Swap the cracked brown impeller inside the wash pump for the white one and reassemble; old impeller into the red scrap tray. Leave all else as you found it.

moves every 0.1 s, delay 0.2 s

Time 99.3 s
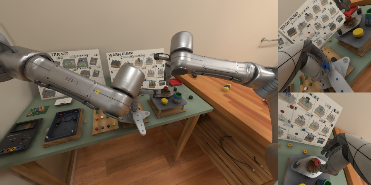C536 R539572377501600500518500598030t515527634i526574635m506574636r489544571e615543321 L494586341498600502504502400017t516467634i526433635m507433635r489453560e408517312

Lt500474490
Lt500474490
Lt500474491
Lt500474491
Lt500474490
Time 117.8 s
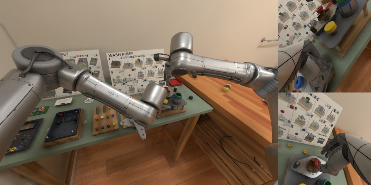C536 R538572377501600500518500598030t515527634i526574635m506574636r489544571e615543321 L510607345487599496495495400000t522453587i519451634m506453580r489456571e430529321

Li499496501
hold
L500500499
Li499495502
L501500500
hold
Li499494502
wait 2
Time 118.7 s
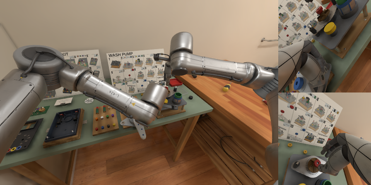C536 R538572378501600500518500598030t515527634i526574635m506574636r489544571e615543321 L511607346487599496496496400000t522453587i519449634m506453580r489456571e430529321

hold
R499508499 L499500500i499495501
R499517499 L499498500
R499521499 L499493499
R499519499t500502500i500499500m500498500 L500488498
R499514498t501505500i500496500m500495500 L499490498i500498501
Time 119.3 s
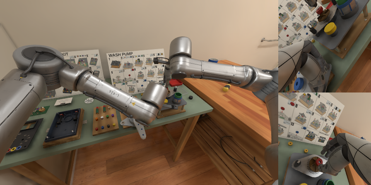C536 R538576377501600500518500598030t515527634i526574635m506574636r489544571e615545321 L511606346487599496496495400000t522453587i519448635m506453580r489456571e430529321

R499510498i500496500m500495500 Li500499500
Rt501504500i500495500m500495500 L499499499i500501500
Rt501504500i500495500m500495500 Li500501500
Rt500499500i500495500m500499500 Li500501500
Ri500495500
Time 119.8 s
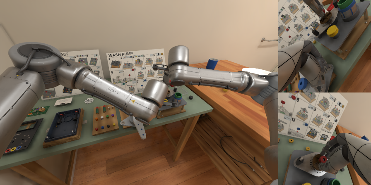C536 R538583377501600500518500598021t515532634i526570635m506569636r489544571e616549320 L511603346487599496496496400000t522453587i519448635m506453580r489456571e430527320

Rt500502500i500499500m500498499
R499500498500496500500t501515496i498494498m500491497r500500498 L499497499
R500500498500479500500t503526492i498489496m500487495r500500497 L499485499
R500499498500459500500t502525491m500487494r500500497 L499469499e497480494
R500499498500448500500t502526490i498488495m500487494r500500497 L497454500500499500500e494470490
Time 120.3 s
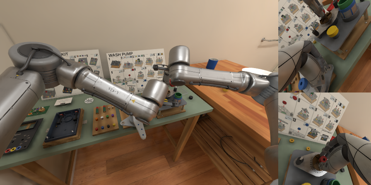C536 R538583377501600500514500599016t516533634i525565635m506567636r489544570e616549320 L511603346487599496496495400000t522453587i519449634m506453580r489456571e430527320

R500499499500446501500t503529489i497487495m499485493r500500497 L491448502500497499500e489469488
R500499499500446501500t503531487i497485494m499483492r500500497 L474456509500495499500e475477488
R500498500500450502500t502525491i498488496m499486494 L458471515501494499500e464487488
R499498500501467502500t501508498i499496499m500495499r500500501 L447486520501493499500e457497488
R499498500501486501500t500499500i500501500m501501500r500500502 L444495521501491498500e457503488
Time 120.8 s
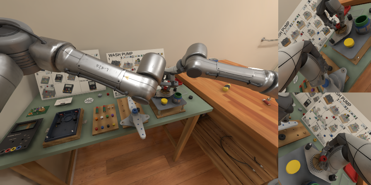C536 R538583377501600500438501578014t516535634i526565635m506567635r489544566e626547310 L506583348488599496499496400000t522453587i519449634m506453580r489456571e423514315

L443499521501490498500
R499499499500503500500i500501500m500501500 L444499520501490499500
R500499499499519500500t500500499i500501500m500501500 L444500520501490499500
R500499499499536500500t500498500i500503500m500504500 L444499520502489498500
R499499499500545500500t499495500i499508500m500507500r500500501 L443499521502489498500e468506483
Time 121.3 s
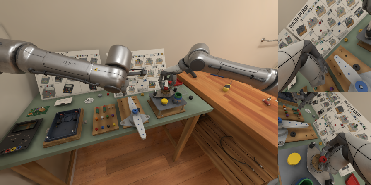C536 R539583377500600501418499558019t515532634i527566635m507568636r489544567e628547309 L479580358492600496514497401000t522453587i519449634m506453580r489456571e402515308

R500499498501543500500i499508500m500505500r500500503 L443499520502489499500e470505482
R512500494501529500500i499505500r500500503 L443500520502490499500e473506483
R522500490t500499500i500501500r500500503 L444500521502490498500e475508484
R509500491i500499500 L445498520502490498500
R486500493i499495499 L444499519502490499500
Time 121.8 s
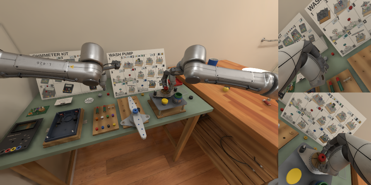C536 R542583376499600501470499595032t515527634i526576635m507574636r489544570e627547309 L448580371496600498534499406000t522453587i519449634m506453580r489456571e385518299

R470500490i499492499 L444503520502491499500
R468500488i500490499 L446508520501492499500
R474499503i500492499 L458518514501494499500e491513496
R484498523i500499500m500493498 L472527508502495499500e494514499
R502499523i500502500 L487529504e497517503
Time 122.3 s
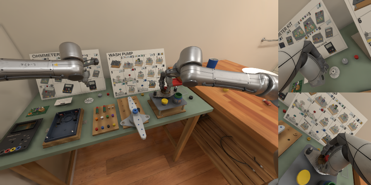C536 R535583373500600501471499596032t515527634i525572635m507578637r489544571e625548312 L421582382499600499548499413000t522453587i519449634m506453580r489456571e375522291

R519500511i500503500m500500499 L496525502501498500500e499516505
R528499507i500502500 L501513499
R531498509t501503500
R526500495t501509499 L502500500
R517500476t501507499
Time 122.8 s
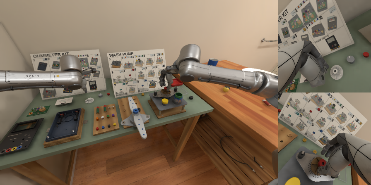C536 R540583381500600500471500596037t514520635i525574635m507574635r489544571e624548314 L416593384500600500552500415000t522453587i519449634m506453580r489456571e373529292

R498499474t500502500m500500501
R479498485t500499500
R468499488
R468499488i501492499
R474499503i500494499
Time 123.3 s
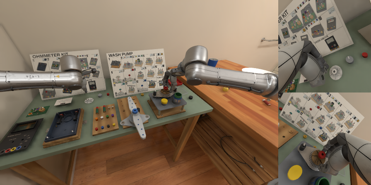C536 R540583375500600501471499596033t515528634i525580636m507575636r489544571e628547308 L415594384500600500552500415000t522453587i519449634m506453580r489456571e372529292

R484498523i500499500m500493498
R503499523e492499507
R519500512m500500499e508495492
R528498507i500501500m500501500e513498487
R531498510e513499487
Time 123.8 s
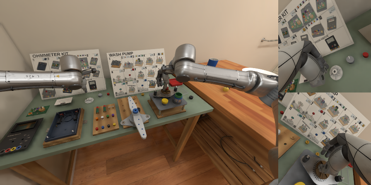C536 R534582380500600500470500595030t515527634i526573635m507573635r489544571e621548316 L416594384500600500552500415000t522453587i519449634m506453580r489456571e373528291

R526500495t501508499e517496482
R517501476t501507499e518493479
R498498474t500502500
R480498484
R469499488t500499500
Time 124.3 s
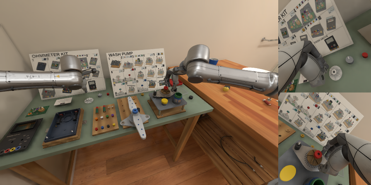C536 R545583376500600501470499595030t515528634i526575635m507574635r489544571e629546307 L415594384500600500552500415000t522453587i519449634m506453580r489456571e372529291

R468499488t500499500i500491499
R474499504i500494499m501495499
R484498523i500499500m500492498
R502499523m500497499
R519500511m500500501
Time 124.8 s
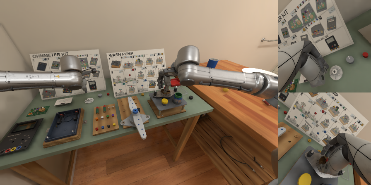C536 R533582376500600501470499595030t515527634i526572635m507575635r489544571e623548314 L416594384500600500552500415000t522453587i519449634m506453580r489456571e372529292

R527499507i500501500
R530498510m500501500
R526500495t501508499
R518500476t501508499
R498499474t500502500
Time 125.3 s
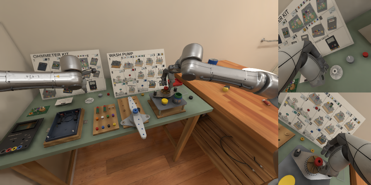C536 R542582382500600500470499595033t514525634i526574635m507574635r489544571e625548313 L415594384500600500552500415000t522453587i519449634m506453580r489456571e372529292

R479497485e489502512
R468499489t500498500e481504521
R470499487t500499500i500491499e483503518
R487499495
R505498508i500499500m500493499
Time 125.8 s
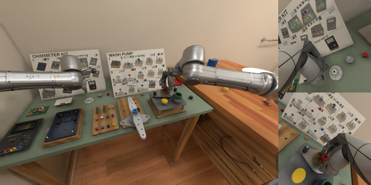C536 R539582374500600501471499596034t515528634i526577636m506578636r489544571e626547310 L415594384500600500552500415000t522453587i519449634m506453580r489456571e372529292

R512499513500500500500m500493499
R509500510i500501500
R504500505m500496499
Rm500500499
Rm500502500
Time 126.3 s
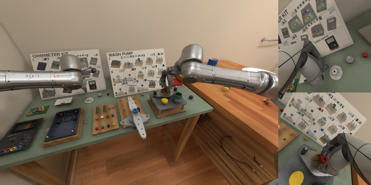C536 R538582377500600500470500595029t515527634i525573635m507573635r489544571e625547312 L415593384500600500552500415000t522453587i519449634m506453580r489456571e372529292

hold
hold
hold
R501499499 L500499499
hold
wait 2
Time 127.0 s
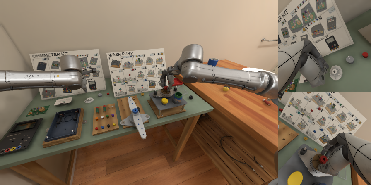C536 R539582377500600501470499595030t515527634i525574635m507574635r489544571e625547312 L416593384500600500552500415000t522453587i519449634m506453580r489456571e372529292

R514499494
R525499490
R510499491
R486500493
R470500490i500493499
R468499487i501490499
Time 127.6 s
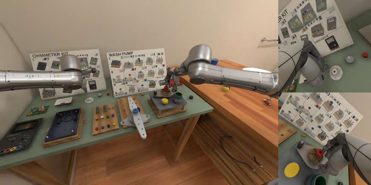C536 R545582375500600501471499596033t515527634i526580636m507574635r489544571e629546306 L415593384500600500552500415000t522453587i519449634m506453580r489456571e372529292

R474499503i500491499 L499499498
R483499522i500499500m500492498
R502500523i500502500m500497499
R519500512i500503500m500500501
R528499507m500501500e514495486
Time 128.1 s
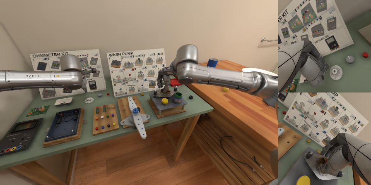C536 R533582377500600501470499596029t515527634i526571635m507574635r489544571e621549316 L416593384500600500552500415000t522453587i519449634m506453580r489456571e372529292

R530498509m500501500e514495486
R526500495t501508500e516492482
R517500476e518493479
R498499474t500501500
R479498485
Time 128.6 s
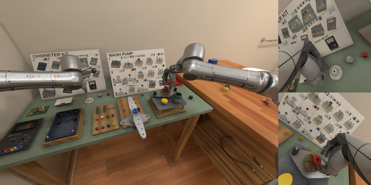C536 R544582381500600500470500596031t515527634i526574635m507574635r489544571e627547310 L416593384500600500552500415000t522453587i519449634m506453580r489456571e372529292

R468499489
R467499488i501492499
R474499503i500493500
R484499522i500499500m500493499
R502499523
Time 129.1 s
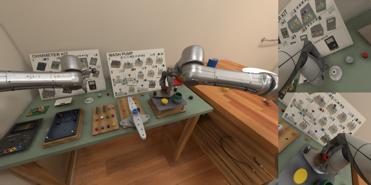C536 R536582373500600501471499596033t515528634i526575635m507580636r489544571e625548311 L416594384500600500552500415000t522453587i519449634m506453580r489456571e372529291

R519500512m500499500
R527499507i500501500
R531499510
R526500495t501508499m500501500
R517500475e519491478
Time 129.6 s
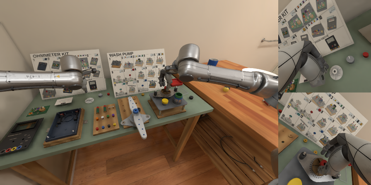C536 R539582381500600500470500596036t514521635i526574635m507573635r489544571e624549314 L416594384500600500552500415000t522453587i519449634m506453580r489456571e373529292

R498498474t500501500e508495491
R479498485e491502511
R468499489t500499500
R468499488i500491499
R474499503i500493499
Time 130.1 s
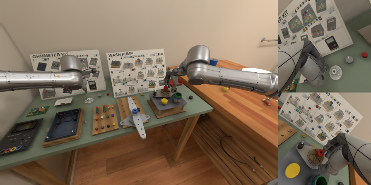C536 R542582375500600501471499596034t515528634i525581636m507574635r489544571e628546308 L415593384500600500552500415000t522453587i519449634m506453580r489456571e372529292

R483499522i500499500m500492498
R502499523
R519500512m500499500
R528499508i500501500
R530498510m500501500
